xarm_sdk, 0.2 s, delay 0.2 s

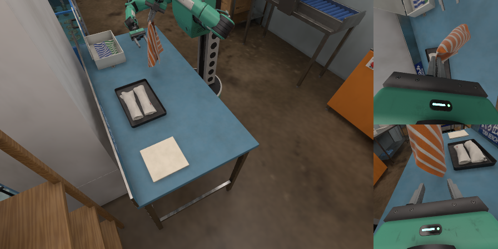R 505 82 146, -6 93 -37, 100 6 0, 60. L 490 276 400, 43 -20 -88, -80 37 -47, 3. Base. Camera 865 1416 967, -28 -53 -80, -88 48 -1
right.set_servo_cartesian([504.7, 82.3, 145.7, 179.4, -68.4, 94.1])
right.set_gripper_position(460)
left.set_servo_cartesian([490.2, 275.8, 400.5, -151.7, 0.0, -114.6])
left.set_gripper_position(23)
base.move(0.0, 0.0, 0.0)

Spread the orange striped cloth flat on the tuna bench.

right.set_servo_cartesian([513.5, 95.0, 146.1, 179.2, -71.1, 96.7])
right.set_gripper_position(437)
left.set_servo_cartesian([484.0, 283.3, 403.9, -151.8, -0.1, -132.4])
left.set_gripper_position(42)
